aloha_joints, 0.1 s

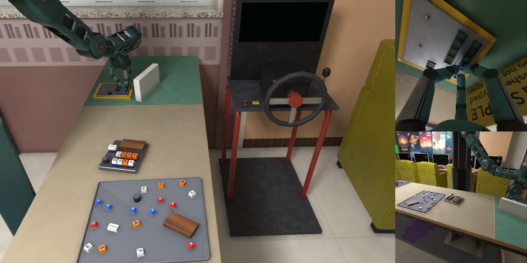R joints -29 37 52 37 -105 69, 455 281 851, 0 0 -100, 81 -58 0, 11, tips 0 -13 153, 12 7 152, -12 7 152. Torso joints 740. Base. Camera -61 -949 1495, 50 64 -58, 79 -62 1
[-0.506, 0.643, 0.906, 0.643, -1.831, 1.207, 0.07, 0.000, -0.013, 0.153, 0.012, 0.007, 0.152, -0.012, 0.007, 0.152, 0.740, 0.000, 0.000, 0.000]

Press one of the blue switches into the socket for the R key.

[-0.499, 0.652, 0.887, 0.639, -1.826, 1.193, 0.02, 0.000, -0.008, 0.153, 0.008, 0.005, 0.152, -0.008, 0.005, 0.152, 0.740, 0.000, 0.000, 0.000]
